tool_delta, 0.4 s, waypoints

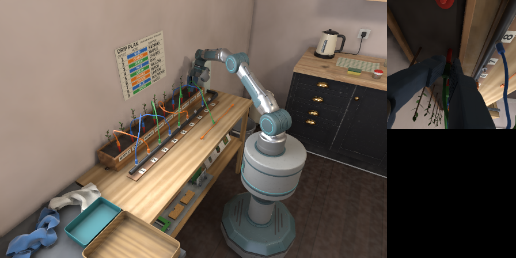R -26 863 1633, -32 89 -33, 70 -2 -72, 12. Base. Camera 1001, -1 60 80, 100 1 0

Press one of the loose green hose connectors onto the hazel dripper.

R499500498499500501488 B500500500
